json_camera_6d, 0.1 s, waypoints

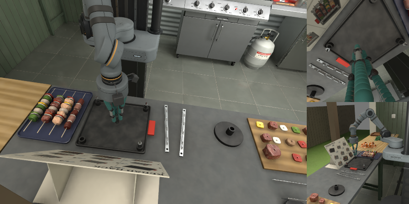R -147 59 706, -8 67 74, -99 -14 2, 15. Base. Camera 1499, 9 -67 -73
{"arm": {"position": [-0.147, 0.059, 0.706], "rotation": [-0.111, 0.729, -0.675, -0.991, -0.137, 0.015], "gripper": 0.015}, "base": [0.000, 0.000, 0.000]}

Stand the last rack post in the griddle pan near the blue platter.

{"arm": {"position": [-0.258, 0.089, 0.680], "rotation": [-0.112, 0.722, -0.682, -0.991, -0.135, 0.021], "gripper": 0.007}, "base": [0.000, 0.000, 0.000]}
